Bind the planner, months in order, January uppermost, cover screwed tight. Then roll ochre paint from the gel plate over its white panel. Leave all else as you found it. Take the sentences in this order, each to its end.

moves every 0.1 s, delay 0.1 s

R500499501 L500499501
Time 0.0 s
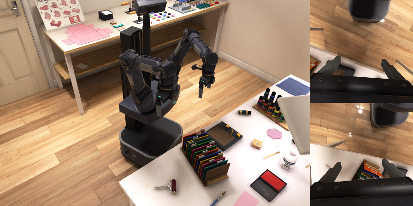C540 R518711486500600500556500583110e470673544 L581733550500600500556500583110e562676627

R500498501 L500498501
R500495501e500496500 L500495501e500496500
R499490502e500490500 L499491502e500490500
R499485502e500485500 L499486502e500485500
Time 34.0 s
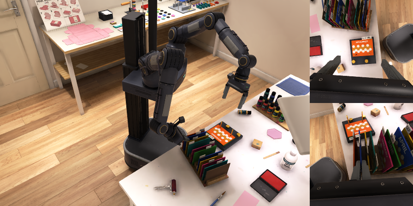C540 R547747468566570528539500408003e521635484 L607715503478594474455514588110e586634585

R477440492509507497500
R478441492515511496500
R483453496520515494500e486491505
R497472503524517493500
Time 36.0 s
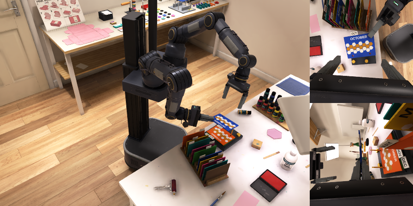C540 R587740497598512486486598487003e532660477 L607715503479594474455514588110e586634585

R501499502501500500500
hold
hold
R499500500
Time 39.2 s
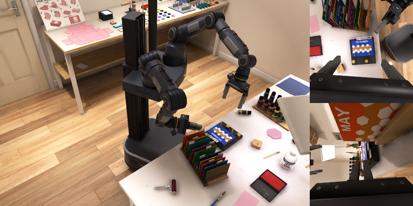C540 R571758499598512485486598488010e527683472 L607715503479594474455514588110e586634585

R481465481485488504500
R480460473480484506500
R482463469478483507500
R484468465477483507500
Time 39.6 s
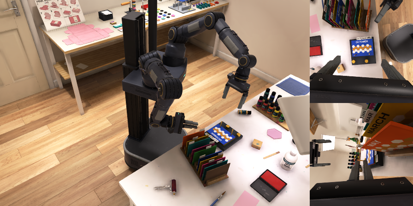C540 R563746492599516498484593467010e521663472 L607715503479594474455514588110e586634585

R487474464477483506500
R490479463477482506500e502467516
R493485463478482507500
R496490461478483507500
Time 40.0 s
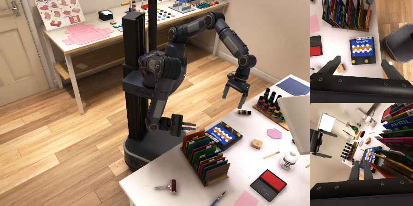C540 R558735477595528515488576436010e520644479 L607715503479594474455514588110e586634585

R497494459477483507500
R498499459477483507500
R498502459477482507500
R499506459477482506500
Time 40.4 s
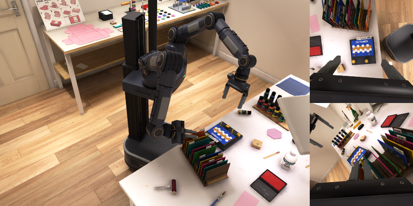C540 R556733460586544526501551414010e522640481 L607715503479594474455514588110e586634585

R499507459477483506500e510516495
R498510459477483507500e511518495
R498510460477484507500e509519494
R497510465480486506500
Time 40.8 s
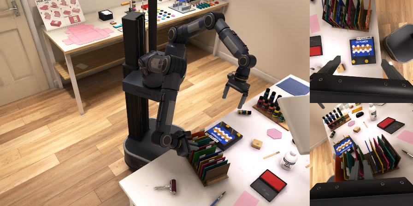C540 R556736442573561530521522405010e525645480 L607715503479594474455514588110e586634585

R496509471483487505500
R497506482489492503500
R498502491494496501500
R499500498
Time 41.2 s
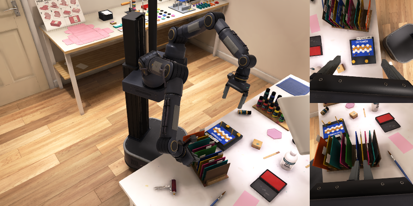C540 R555740430564572527537501407010e527651477 L607715503479594474455514588110e586634585

R500499500499500500500
hold
hold
R500499502
R502501503
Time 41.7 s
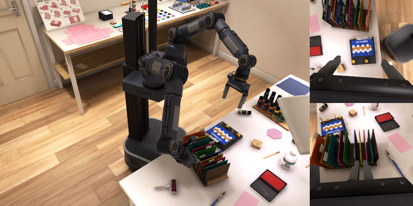C540 R555740429563573526538500408010e527652477 L607715503479594474455514588110e586634585

R506506505
R510511506500500501500
R514516507
R516518508
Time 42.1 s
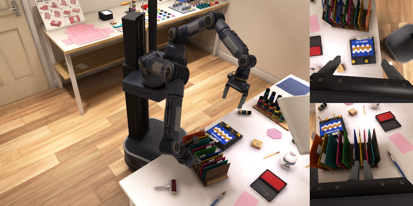C540 R558744430563574526538500408010e528653477 L607715503479594474455514588110e586634585

R515518508
R512514507
R508509505
R504503503
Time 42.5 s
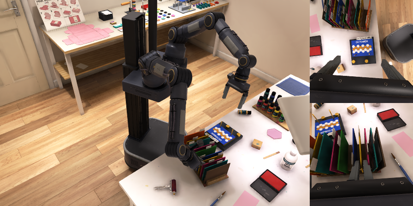C540 R563751433562574526538500408010e531656477 L607715503479594474455514588110e586634585

R501500502
R500499502500500500490
hold
hold
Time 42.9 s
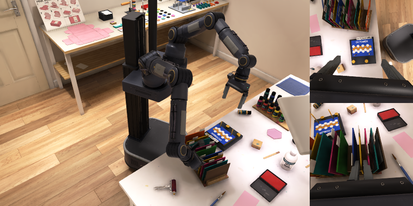C540 R564751433563574526538500408010e532657478 L607715503479594474455514588110e586634585

R499499501
hold
hold
hold
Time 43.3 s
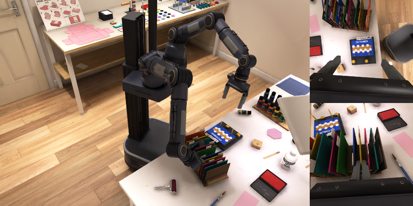C540 R564751433563574526538500408003e532657478 L607715503479594474455514588110e586634585

R498496501
R496491500
R491477498
R486464495501501499500e494483504
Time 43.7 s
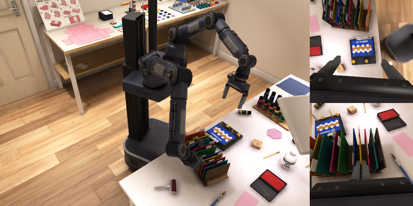C540 R563749433562574526538500408003e531656478 L607715503479594474455514588110e586634585

R480451493503502499500
R478446493506504498500
R477443493511509497500
R480449496516512495500
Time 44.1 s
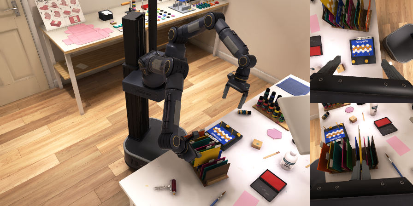C540 R555730429565571527534505406003e527647479 L607715503478594474455514588110e586634585

R489463506520515494500
R500481518522516494500
R511497532523517494500e502491505
R518506542522516493500e507491507
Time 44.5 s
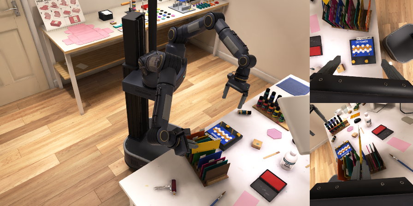C540 R552718433576557530514530406003e520641480 L607715503479594474455514588110e586634585

R522511547522516494500e507491508
R522512548522516494500e506492507
R522511549522517494500e506494506
R523511549522517494500
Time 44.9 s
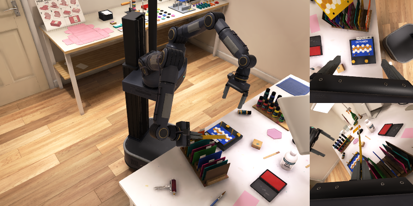C540 R561722452588540526497558419003e522637483 L607715503478594474455514588110e586634585

R524512549522516494500
R525513549523516494500
R524514548522516494500e513513497
R526516549522517494500
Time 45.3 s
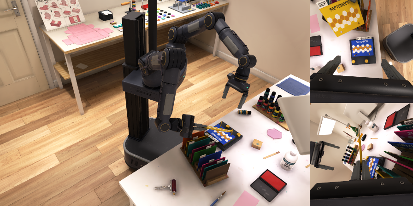C540 R571728471595526514486581443003e524637484 L607715503479594474455514588110e586634585

R527518548522516494500
R527519545522516494500
R524519540519514495500
R520516533515512496500
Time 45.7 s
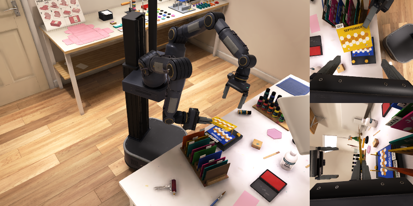C540 R582736490599516498484596475003e531647481 L607715503479594474455514588110e586634585

R513511522510508497500e515526498
R507506512506504498500
R503502505
hold
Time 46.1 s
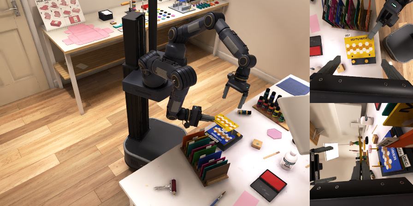C540 R587740497599513490486598490003e537658480 L607715503479594474455514588110e586634585

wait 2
R499500501
R499502501
R498506500
R498510500
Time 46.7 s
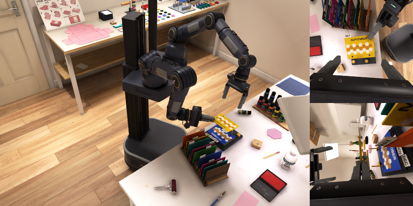C540 R587741497599513490486598490003e537659480 L607715503479594474455514588110e586634585

R499513500
R499515501
R499515501
R499515501
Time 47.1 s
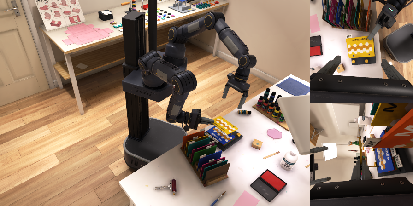C540 R587746497599513490486598490003e537665478 L607715503479594474455514588110e586634585

R500515501
R500516501
R500517501e505520501
R499517501
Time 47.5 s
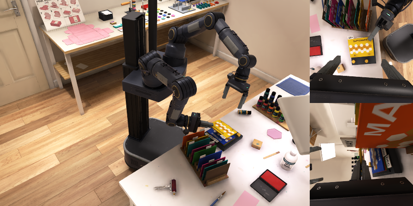C540 R587753497599513490486598489003e538672477 L607715503479594474455514588110e586634585

R499514501
R499511501
R500506501
R500502501500500500510
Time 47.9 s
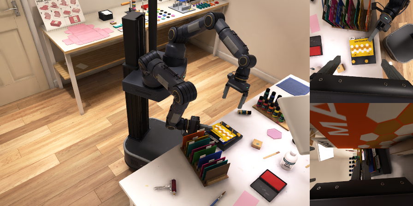C540 R587759497599513490486598490003e539678477 L607715503479594474455514588110e586634585

R500500501500500500507
hold
hold
hold
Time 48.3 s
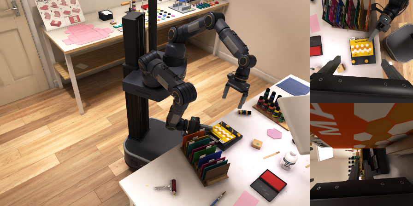C540 R587760497599513490486598490013e539679477 L607715503479594474455514588110e586634585

R497498502
R492498502
R482497503
R473495503
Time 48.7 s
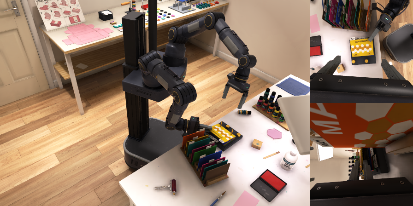C540 R586760497599513490486598490010e538679477 L607715503479594474455514588110e586634585

R467494504e489504495
R468494504e483503492
R473495503498499500500e476502490
R479493499495497501500e480494492
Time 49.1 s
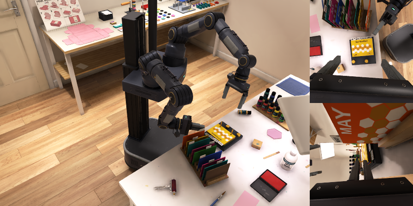C540 R574758498599513490486598490010e533680474 L607715503478594474455514588110e586634585

R484490495490492502500e493483498
R485484490485488504500e499470502
R484481486481486505500e499462504
R483477483478484505500e500458507
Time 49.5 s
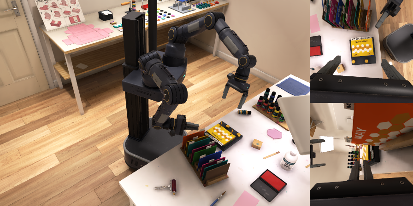C540 R566754496599516498484596475010e528674473 L607716503478594474455514588110e586634585

R482478482477483506500e502458510
R482477480477483506500e502458512
R483479480478483506500e501463513
R484480479477483505500
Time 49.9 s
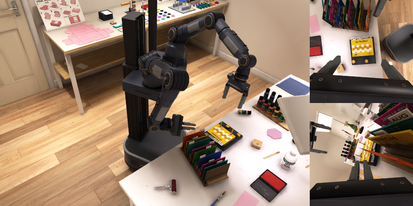C540 R559745488596526514486581444010e528656476 L607715503479594474455514588110e586634585

R485482479477483505500
R485484477477483506500
R486487476477483506500
R487489476477483506500
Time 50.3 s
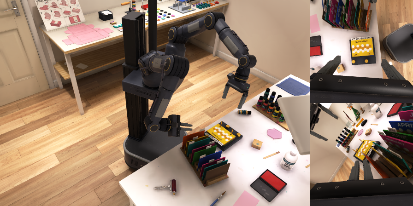C540 R553738479588540526498558419010e528643482 L607715503479594474455514588110e586634585

R488494476477483506500e504489509
R488498475477483506500e506493507
R489503474477484506500e506498504
R489506474478484505500e505501502
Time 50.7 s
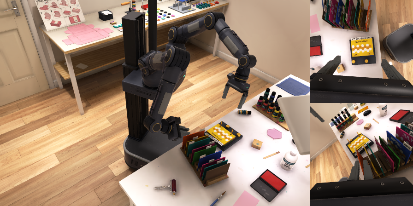C540 R548736468577557531516530406010e529637486 L607715503479594474455514588110e586634585

R491509477480485505500
R493510481483488504500
R495508487488492503500
R497505493494496502500
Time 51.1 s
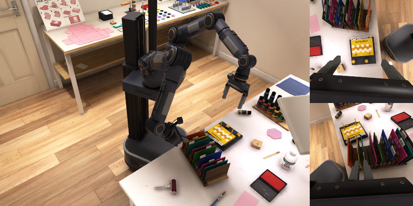C540 R544739458566570528535504406010e530638486 L607715503479594474455514588110e586634585

hold
hold
hold
R500500502
R502502502
